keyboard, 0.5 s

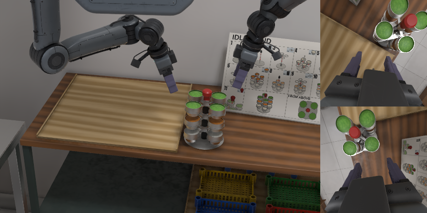R 275 826 1592, -26 97 4, 16 0 99, 70. L 51 862 1619, 33 94 6, 18 0 -98, 63. Base. Camera 1057, 1 51 86, 100 -2 0

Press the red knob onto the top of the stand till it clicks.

R> d13 f4 w2
